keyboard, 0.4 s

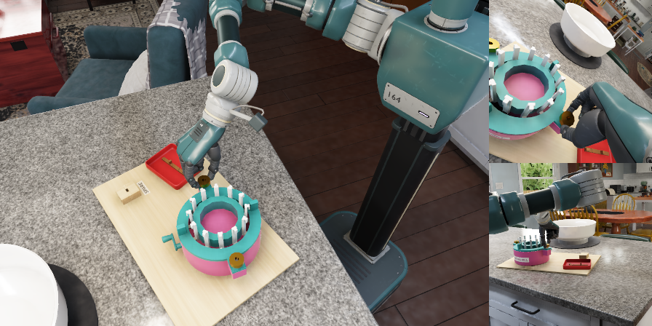R -92 613 495, 3 100 -6, -81 -1 -59, 10, tips 15 30 124, 16 66 125, 6 44 70, -10 40 62, -21 39 56. Base. Camera 721, 0 75 66, 100 1 0

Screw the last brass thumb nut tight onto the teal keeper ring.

> f1 s1 i1 e44 l2 x10 thumb 0 -6 3 index -1 6 2 middle 0 0 -4 ring 0 0 -3 little -1 1 -2
